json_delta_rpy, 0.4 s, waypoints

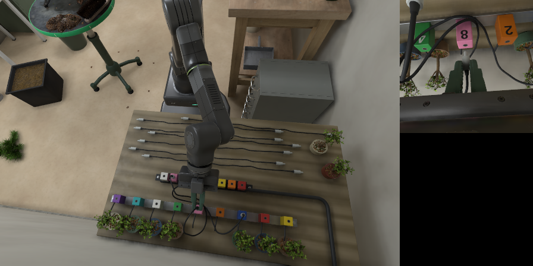R 740 167 95, 70 -1 -71, 1 100 0, 10. Base. Camera 785 221 740, -40 -11 -91, -11 99 -7

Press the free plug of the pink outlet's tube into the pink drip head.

{"arm": {"position": {"x": 1.4, "y": 0.0, "z": -16.0}, "grip": 0.00}, "base": {"forward": 0.0, "left": -0.2, "turn_left": 0.0}}
